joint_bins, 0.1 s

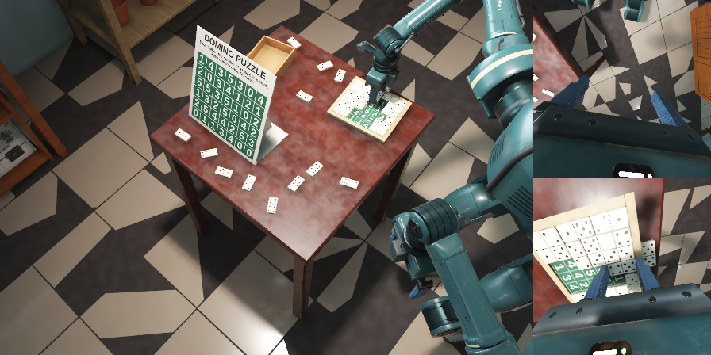R joints 56 112 -82 126 -94 64 63, 234 -467 751, 0 0 -100, -73 -68 0, 47. L joints 90 35 -65 110 -81 113 -103, 395 131 960, 0 0 -100, 0 100 0, 110. Torso joints 262. Base. Camera 690 407 1879, -6 -50 -86, -98 18 -4

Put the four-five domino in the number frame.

128 128 128 128 128 128 128 134 128 128 128 128 128 128 128 255 128 128 128 128
